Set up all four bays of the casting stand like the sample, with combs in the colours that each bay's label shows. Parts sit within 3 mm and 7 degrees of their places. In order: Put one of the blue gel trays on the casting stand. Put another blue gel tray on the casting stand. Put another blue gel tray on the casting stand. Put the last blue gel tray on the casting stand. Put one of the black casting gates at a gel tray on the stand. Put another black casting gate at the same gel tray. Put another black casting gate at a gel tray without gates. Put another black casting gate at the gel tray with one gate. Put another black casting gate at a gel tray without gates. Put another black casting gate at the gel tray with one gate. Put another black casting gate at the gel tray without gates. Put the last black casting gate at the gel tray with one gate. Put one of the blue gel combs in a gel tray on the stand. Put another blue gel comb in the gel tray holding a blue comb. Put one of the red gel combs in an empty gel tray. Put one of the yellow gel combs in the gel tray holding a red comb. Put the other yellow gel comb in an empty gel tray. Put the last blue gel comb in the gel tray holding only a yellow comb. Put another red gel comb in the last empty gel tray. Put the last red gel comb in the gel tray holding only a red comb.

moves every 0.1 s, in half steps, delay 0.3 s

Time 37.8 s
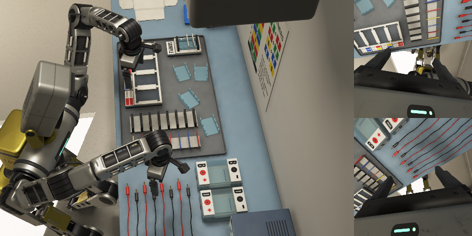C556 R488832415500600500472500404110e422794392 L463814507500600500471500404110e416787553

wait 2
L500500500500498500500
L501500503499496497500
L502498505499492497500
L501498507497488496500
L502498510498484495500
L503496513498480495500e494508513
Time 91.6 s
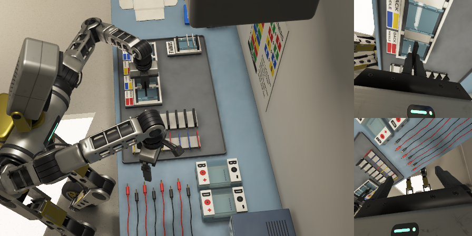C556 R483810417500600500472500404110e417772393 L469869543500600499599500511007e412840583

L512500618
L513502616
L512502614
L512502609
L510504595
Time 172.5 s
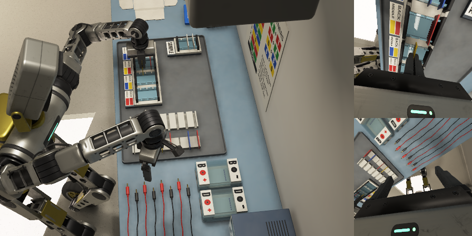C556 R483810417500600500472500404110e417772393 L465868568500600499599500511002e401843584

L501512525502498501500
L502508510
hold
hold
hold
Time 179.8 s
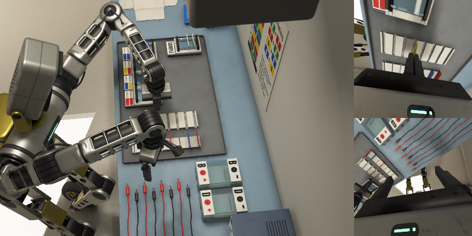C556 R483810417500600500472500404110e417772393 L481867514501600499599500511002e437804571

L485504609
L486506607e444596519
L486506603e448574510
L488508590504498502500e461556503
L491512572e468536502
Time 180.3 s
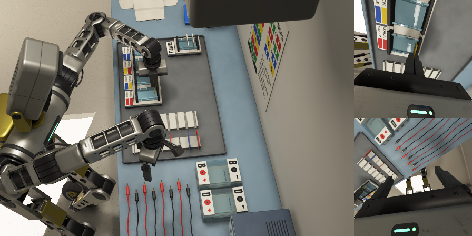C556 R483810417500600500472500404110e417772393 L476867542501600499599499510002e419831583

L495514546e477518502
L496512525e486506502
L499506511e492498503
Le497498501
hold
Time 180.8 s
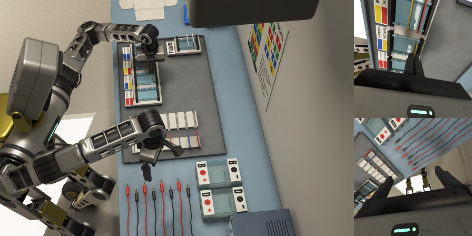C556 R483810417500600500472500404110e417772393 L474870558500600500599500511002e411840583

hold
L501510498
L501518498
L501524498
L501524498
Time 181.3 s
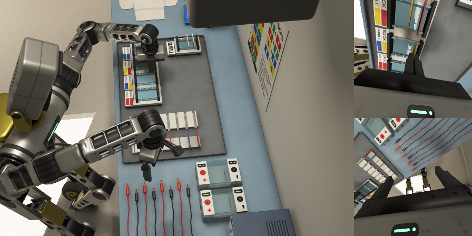C556 R483810417500600500472500404110e417771393 L474871559500600500599500511002e410839584

L500522500
L500520500
L500516500
L500510500
L500504500
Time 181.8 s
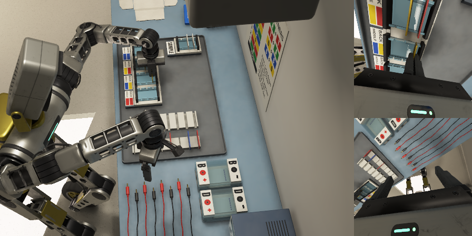C556 R483810417500600500472500404110e417771393 L474877559500600500599500511002e409841583

hold
hold
L500500500500500500510
L500500500500500500505
L500500500500500500497
hold
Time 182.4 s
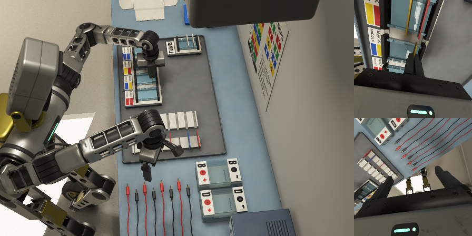C556 R483810417500600500472500404110e417771393 L474878558500600500599500511003e409841583

L500498500
L500490500
L500480500
L500464500
L498450499500500500533
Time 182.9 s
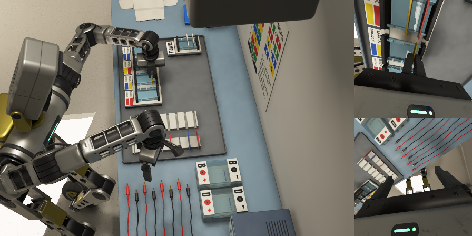C556 R483810417500600500472500404110e417771393 L474878558500600500599500511007e409841583

L500450500
L500458500
L500470500
L500482500
hold
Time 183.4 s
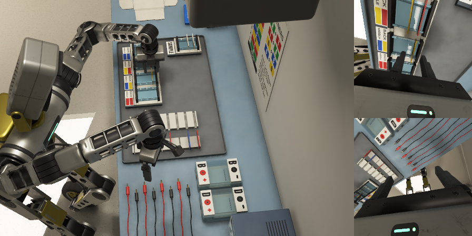C556 R483810417500600500472500404110e417771393 L474867558500600500599500511040e412838583

L500498500
hold
hold
B500500495
B500500481
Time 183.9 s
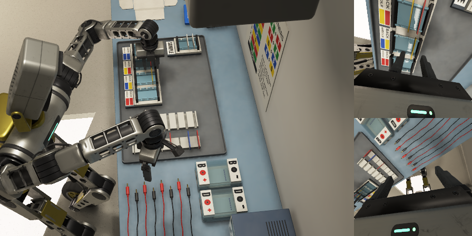C556 R483810417500600500472500404110e417771393 L474864558500600500599500511040e413837583

B500500464
R500500496 L501500498 B500500454
B500500457
B500500472
hold
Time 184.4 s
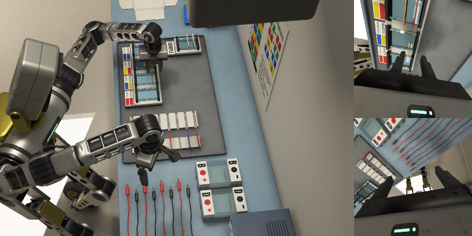C556 R480810409500600500465500406110e410771389 L481864551500600500600500504040e423837579

R500500504
L499500502
hold
hold
hold
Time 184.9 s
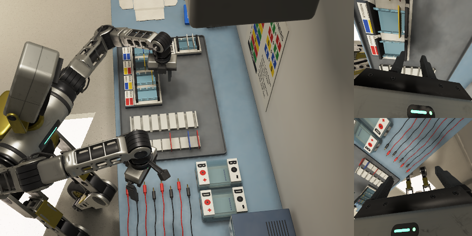C556 R476810401500600500458500409110e407771387 L486864543500600500600500497040e429837576

L505498487500500500474
L513496469
L525496441500498500500
L535498417500494500500
L541498402500494500500
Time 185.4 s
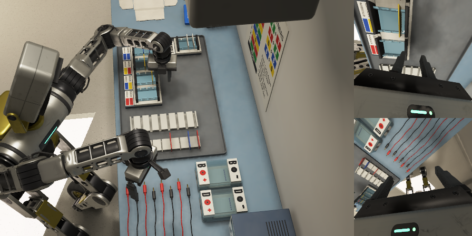C556 R476810401500600500459500409110e407771387 L487864540500600500600500497014e431835576

L543500396500494500500
L544500395498492499500
L545500393498492499500e568420427
L545504393498494499500e569440416
L543510392498494499500e566458410
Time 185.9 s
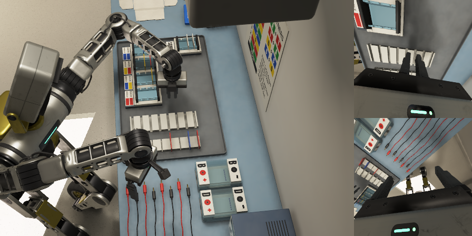C556 R476810401500600500458500409110e407771387 L498863515500600501600500503014e448809566

L541520395498494499500e557462405
L539532405498494499500e548470405
L530542428498494499500
L519548454
L510540476
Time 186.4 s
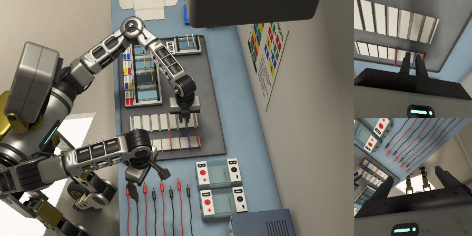C556 R476810401500600500458500409110e407771387 L510867488500600501600500509014e464797541

L504528491
L501514498
hold
hold
L500514500
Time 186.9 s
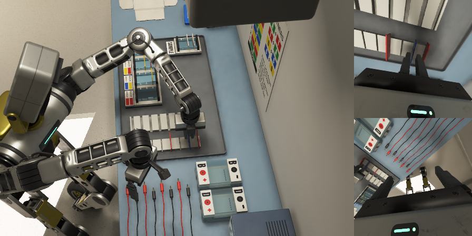C556 R476810401500600500458500409110e407772387 L512876481500600500599500510014e469799534

L502526501500498500500
L502530501
L500524500
L498516499
hold
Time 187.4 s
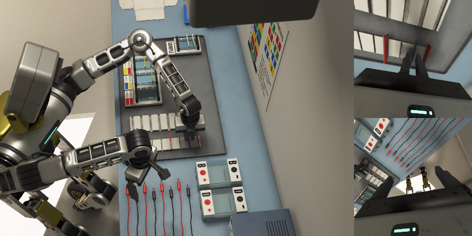C556 R476810401500600500458500409110e407772387 L513881481500600500599500511014e470800533

hold
L500500500500500500486
hold
hold
hold
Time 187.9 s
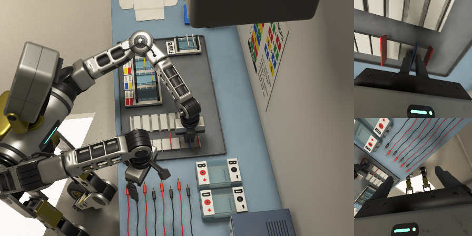C556 R476810401500600500458500409110e407772387 L512883481500600500599500511009e470801533

L500498500
L500486500
L499470502
L495448511
L485432526
L470434550e464486563
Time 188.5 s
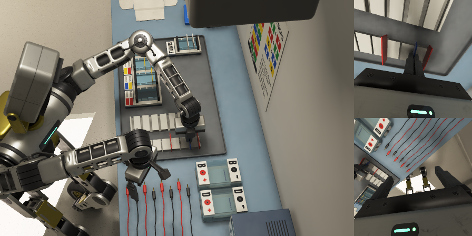C556 R476810401500600500458500409110e407772387 L512880481500600500599500511002e469800533

L459448573
L451466588
L449480593
L446492594
L445500596
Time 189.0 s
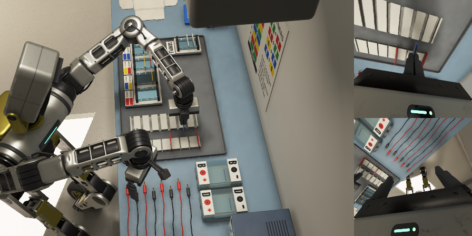C556 R476810401500600500459500409110e407771387 L504865496501600500599500511002e458798551

L445502596
L446502594
L446502594e435644541
L447502592e435630523
L451504583e436580517
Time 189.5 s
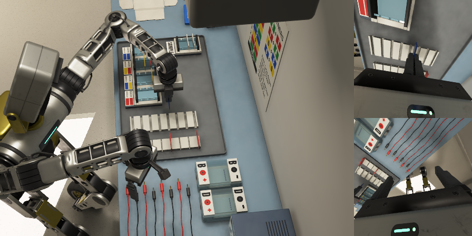C556 R476810401500600500458500409110e407771387 L489863521501600499599499511002e440821573

L459504573e434530520
L460504570e431506521
L457508577e424506518
L455512580e419512513
L460518570e429514507
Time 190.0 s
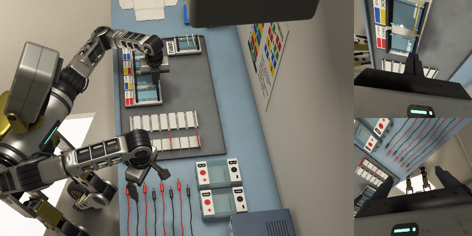C556 R476810401500600500458500409110e407772387 L477864542500600500599500511002e422840578

L469524552
L483524529
L494518513
L498510504
L500504500
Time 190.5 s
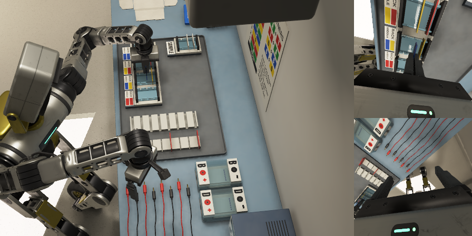C556 R476810401500600500458500409110e407772387 L468869558500600500599500511002e406844579

hold
hold
L501508498
L501518498
L500524500
L500524500
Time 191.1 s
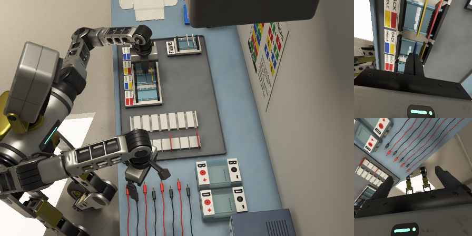C556 R476810401500600500458500409110e407772387 L468871558500600500599500511002e405844579

L500522500
L500518500
L500514500
L500510500
hold
